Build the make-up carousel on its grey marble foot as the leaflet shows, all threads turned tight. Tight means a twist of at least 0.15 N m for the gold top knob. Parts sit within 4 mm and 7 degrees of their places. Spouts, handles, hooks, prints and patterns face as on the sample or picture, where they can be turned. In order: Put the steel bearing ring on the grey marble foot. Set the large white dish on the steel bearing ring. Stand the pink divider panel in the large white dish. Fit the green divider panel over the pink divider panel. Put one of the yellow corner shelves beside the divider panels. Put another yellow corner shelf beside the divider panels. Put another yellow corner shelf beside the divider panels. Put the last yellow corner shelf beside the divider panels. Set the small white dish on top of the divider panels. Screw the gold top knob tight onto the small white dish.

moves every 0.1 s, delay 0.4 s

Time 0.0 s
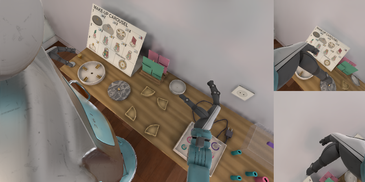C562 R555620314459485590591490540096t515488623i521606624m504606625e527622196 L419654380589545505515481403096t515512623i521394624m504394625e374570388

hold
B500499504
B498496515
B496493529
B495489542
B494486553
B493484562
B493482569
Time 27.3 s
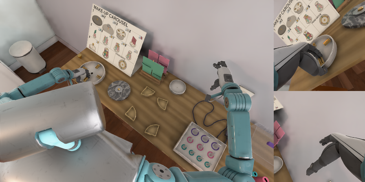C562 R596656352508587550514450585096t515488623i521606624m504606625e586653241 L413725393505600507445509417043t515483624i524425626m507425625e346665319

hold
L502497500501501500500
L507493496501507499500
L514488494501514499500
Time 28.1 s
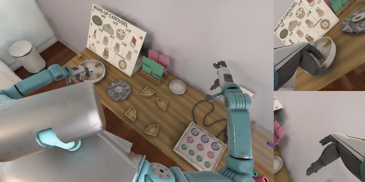C562 R596656352508586550514450585096t515488623i521606624m504606625e586653241 L416718392506600507437509423039t515481624i524430624m505424626e345660322

L522492491501518499500
L522491491501518498500
L522492491501517498500
L522493491501517499500
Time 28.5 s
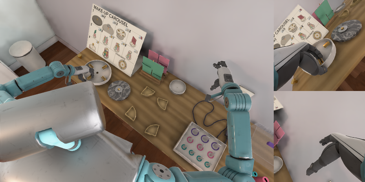C562 R596656352508587550514450585096t515488623i521606624m504606625e586653241 L425714388508599506419510442039t515481624i524430625m506424626e346658327

L522493490500518499500
L522494490500518499500t501488497i500506499m500507499
L522495491500518499500t501492498i500507498m500504500
L519495492500515499500t499508503i501498501m500496503
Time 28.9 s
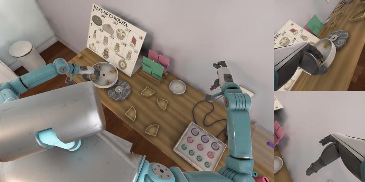C562 R596656352508586550514450585096t515488623i521606624m504606625e586653241 L434711384511599505407512465027t516474623i523433625m506431624e350661331

L511497495500508500500t499507504i501500502m500500503
Lt499504503m500501502
Lt500497501i500504501
Lt500495500i500506500m500505500
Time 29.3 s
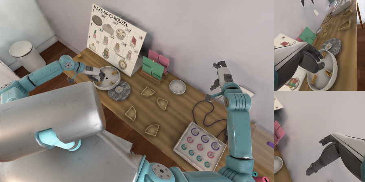C562 R596656352508587550514450585096t515488623i521606624m504606625e586653241 L444708380513599502401513490011t516464621i523438624m506437623e357665335

L500500500t500495500i500507500m500505500
Lt500495500i500507499m500505500
Lt500495500i500507500m500505500
Lt499495500i500506500m500505500
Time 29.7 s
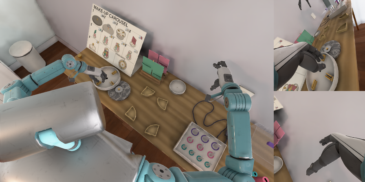C562 R596656352508586550514450585096t515488623i521606624m504606625e586653241 L444708379513599502401513492013t516467625i524439626m506438625e358665336

Lt499495500m500505500
Lt500497500i499503499m500501500
Ri501500500m501500500 Lt501492497i498505498m500504498
Ri502500500 Lt502486495i498507497m500507497
